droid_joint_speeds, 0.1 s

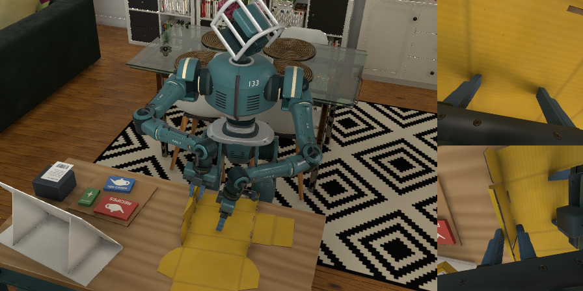R joints 84 19 -83 81 79 -103 64, 506 -90 122, 0 -18 -98, 4 98 -18, 23. L joints 62 16 -70 78 70 -84 -36, 500 6 17, -1 -25 -97, 100 -3 0, 95. Torso joints 419. Base. Camera 1765 191 1252, -81 -13 -58, -17 99 1

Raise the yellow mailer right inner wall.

[0.21, 0.10, -0.10, 0.09, 0.22, -0.01, 0.01, 0.80, -0.05, -0.01, -0.03, -0.05, -0.04, 0.07, -0.03, 0.14, 0.037, 0.000, 0.000, 0.00]
